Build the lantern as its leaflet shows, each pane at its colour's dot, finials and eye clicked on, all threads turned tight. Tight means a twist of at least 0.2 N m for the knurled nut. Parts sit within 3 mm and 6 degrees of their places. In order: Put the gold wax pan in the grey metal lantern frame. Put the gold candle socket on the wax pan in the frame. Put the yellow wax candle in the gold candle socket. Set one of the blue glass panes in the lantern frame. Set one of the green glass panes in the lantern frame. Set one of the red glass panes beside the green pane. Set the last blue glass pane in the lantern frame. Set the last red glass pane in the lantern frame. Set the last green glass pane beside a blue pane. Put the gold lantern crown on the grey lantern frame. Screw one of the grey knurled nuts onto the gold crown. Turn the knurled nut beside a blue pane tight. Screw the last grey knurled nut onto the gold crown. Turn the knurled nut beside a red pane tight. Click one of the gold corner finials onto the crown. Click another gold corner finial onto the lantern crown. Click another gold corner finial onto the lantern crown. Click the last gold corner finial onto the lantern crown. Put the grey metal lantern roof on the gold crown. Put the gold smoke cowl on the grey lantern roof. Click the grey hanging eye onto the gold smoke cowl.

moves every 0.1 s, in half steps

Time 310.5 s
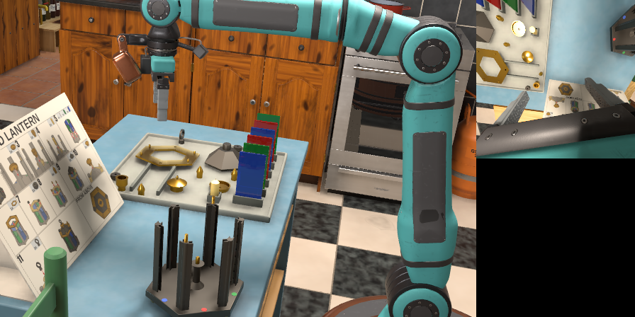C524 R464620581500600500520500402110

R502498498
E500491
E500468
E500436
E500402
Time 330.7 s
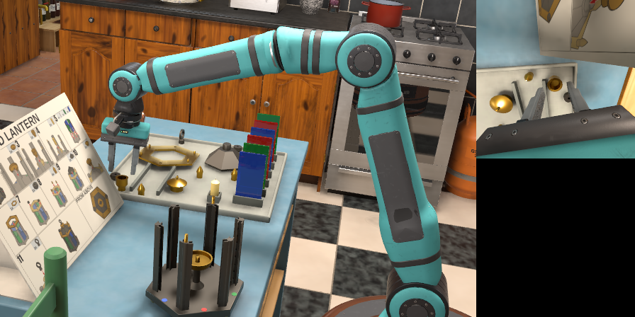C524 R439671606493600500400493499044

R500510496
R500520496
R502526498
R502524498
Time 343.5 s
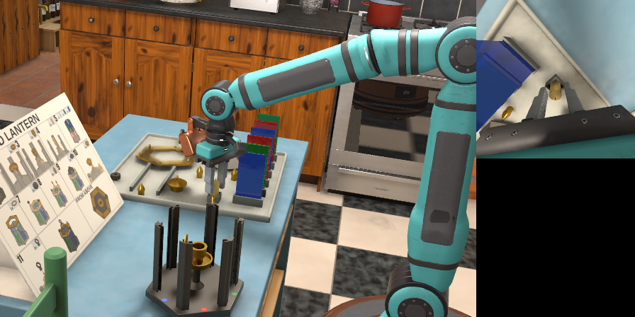C524 R498676601500600500436500423032

hold
hold
hold
hold
R503478500
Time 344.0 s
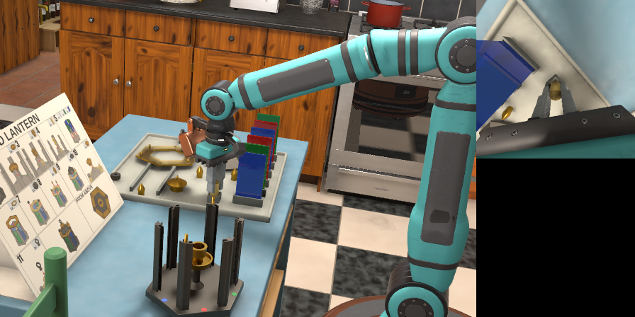C524 R498676601500600500436500423020

R503456500
R503426497
R502406490
R499394464
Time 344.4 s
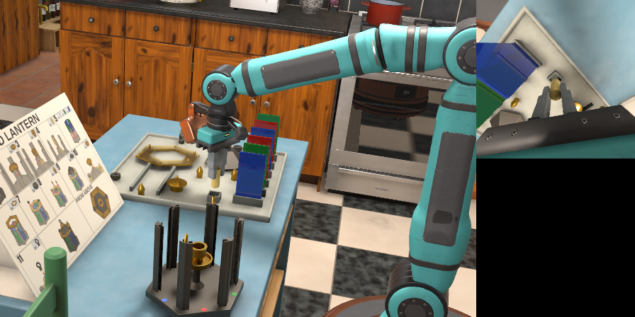C524 R498664600500600500436500423020

R498394434
R496410402500498500500
R498424382
R497440370
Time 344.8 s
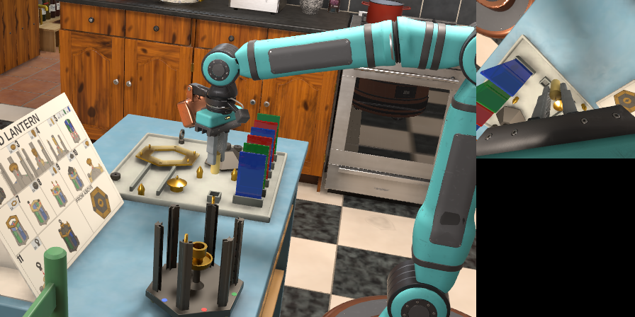C524 R497650584500600501437501423020

R495448364497498500500
R496452362497496500500
R496452362
R497454362
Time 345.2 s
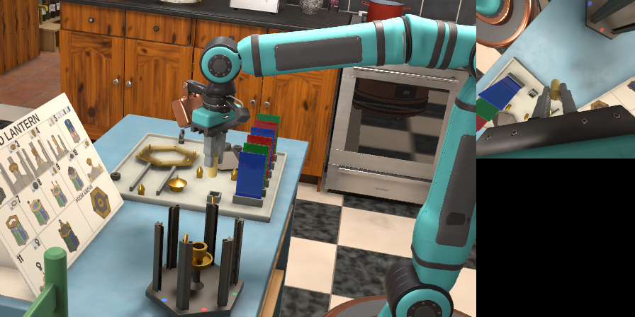C524 R496642561500600501438500421020

R496454363499498498500
R494454363
R494454362497496500500
R494454362
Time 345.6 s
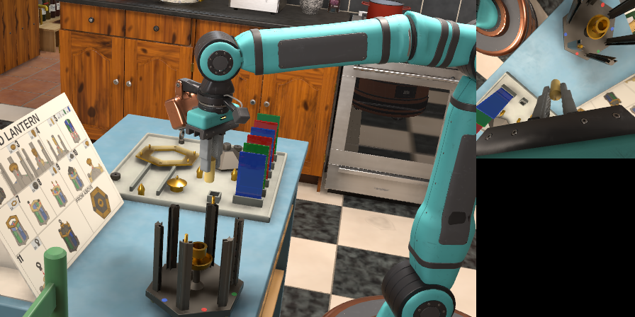C524 R495634539500600501439501421020

R497454361
R495454361500498500500
R495458361
R494474362499498498500
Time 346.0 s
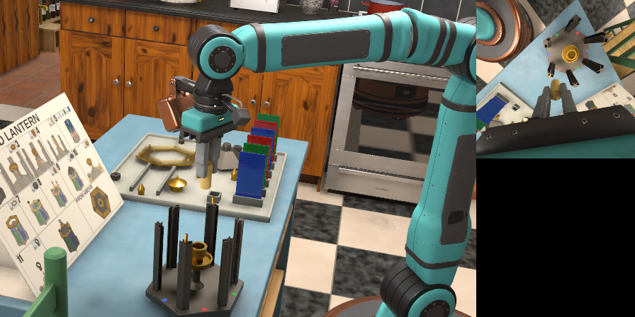C524 R494627515500600501440501420020

R496500371497498500500
R496550408497498500500
R498592450
R500604483
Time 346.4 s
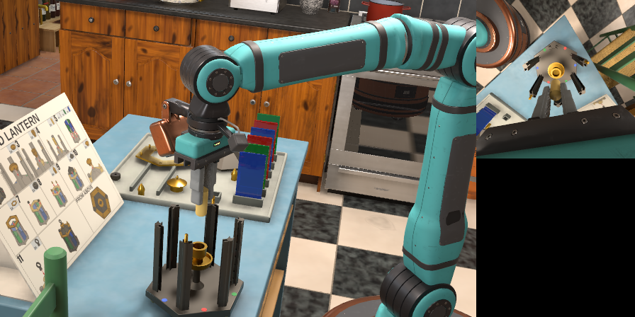C524 R493633501500600501441501419020

R500592497
R503562500
R502540503
R501522502
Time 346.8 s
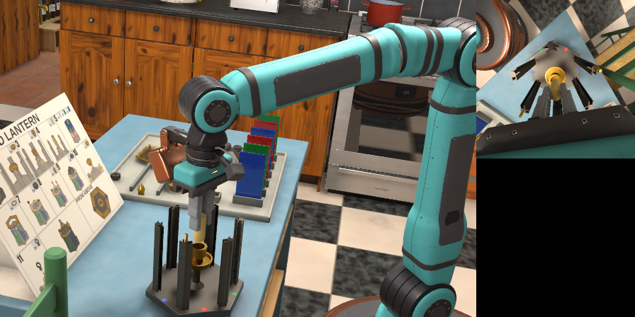C524 R493646500500600500441500419020

R501512502
hold
R501500502
hold
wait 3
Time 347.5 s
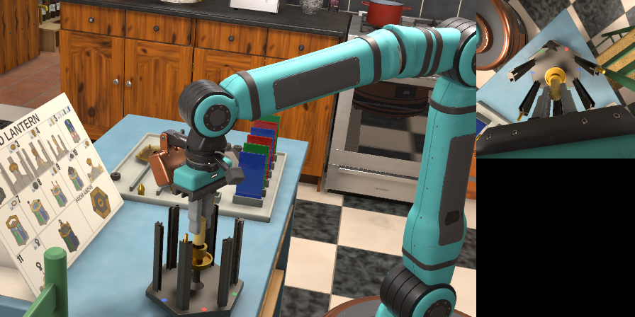C524 R493648501500600500441500419020

R502498503
hold
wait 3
R501500502
R501502502
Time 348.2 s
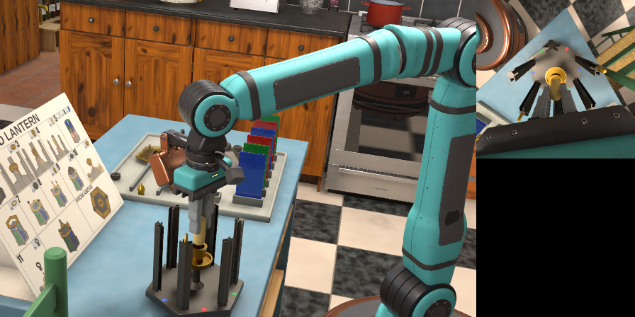C524 R493648501500600500441500419020

R503506500
R503508500
R503510500
R501512502
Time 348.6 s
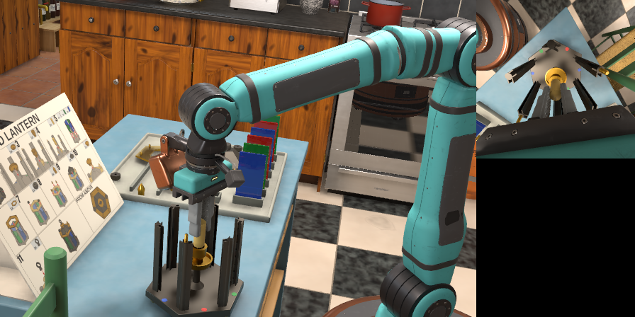C524 R493649501500600500441500419020

R501512502
R501510502
R501510502
R503510500
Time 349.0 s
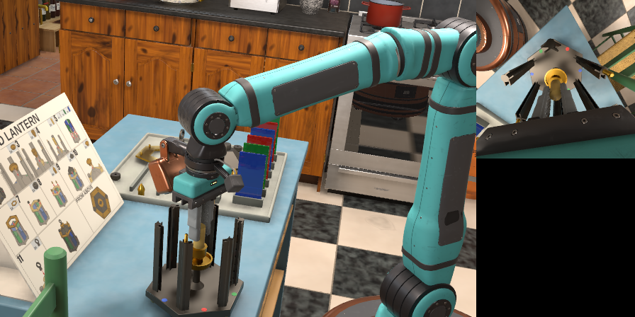C524 R493652501500600500441500419020

R503510500
R503510500
R501508502
hold
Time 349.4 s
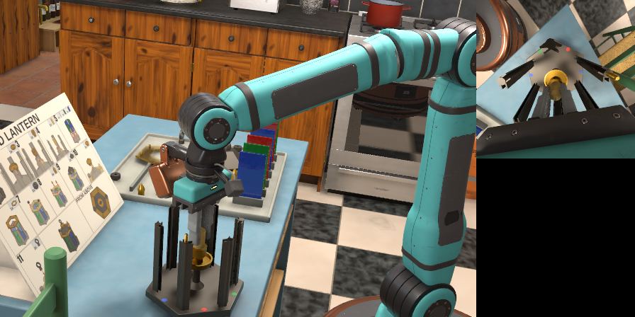C524 R493654501500600500441500419020

hold
hold
R501500502500500500512
hold
hold
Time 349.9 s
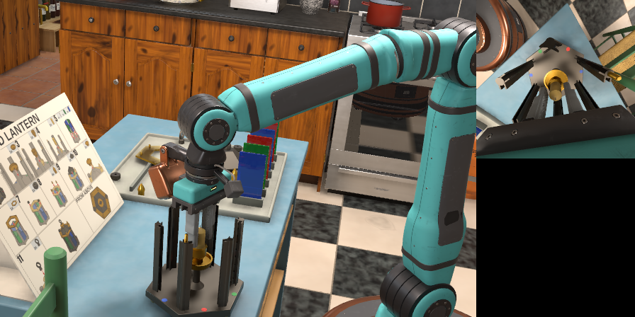C524 R493654501500600500441500419032

hold
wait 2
R503478500
R503458500
R503428500
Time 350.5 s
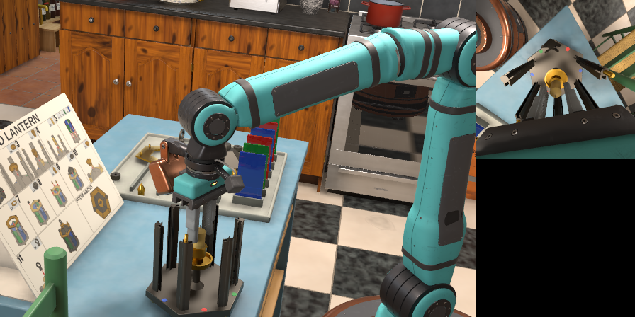C524 R493650501500600500441500419032

R502410506501500502495
R508402529500496500500
R517406557500492500500
R526430590500488500500
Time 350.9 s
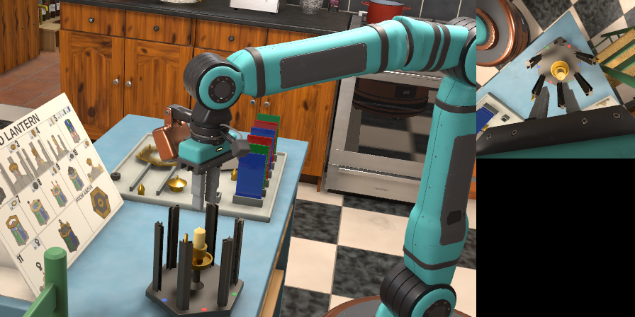C524 R495635506500600500443500418027

R530460613500484500500
R535484626500482500500
R536496631500482500500
R538502633500482500500
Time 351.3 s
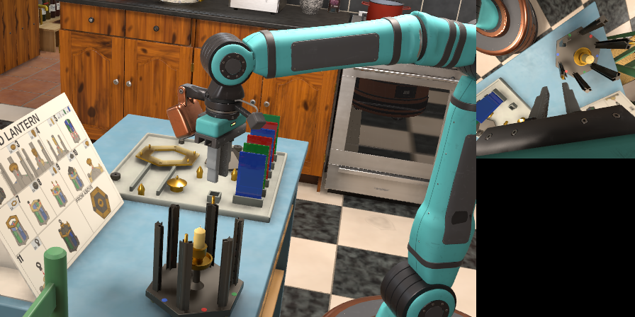C524 R500632527500600499452499412027

R538504635502482499500
R538504634503482501500
R536504634503482501500
R538504633503482501500
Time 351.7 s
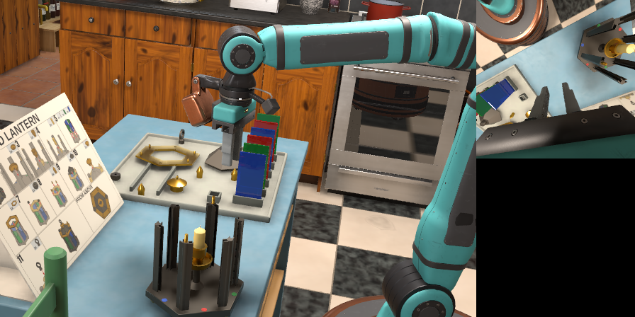C524 R506633549500600499461499408027

R537506634502482499500
R537504634502482499500
R537504633502482499500
R538504633502482499500
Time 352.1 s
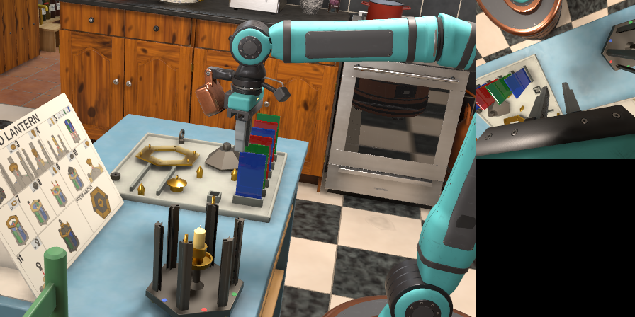C524 R512634572500600499471499404027

R536508633502482499500
R536520631502482501500
R534532623502484501500
R528544594502488500500
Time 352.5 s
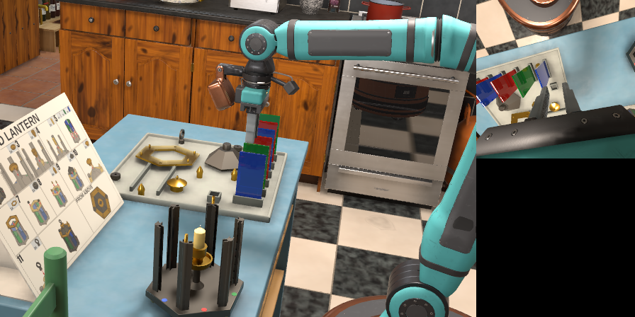C524 R517637593500600499481499402027

R519550563502492500500
R510546533
R505536515
R503520506
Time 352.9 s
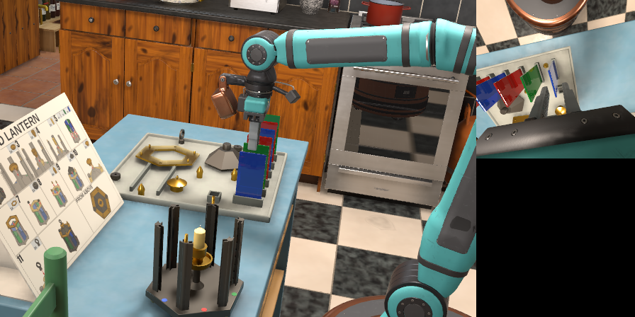C524 R519645599500600500483500401027

R502512502
hold
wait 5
R502498498
hold
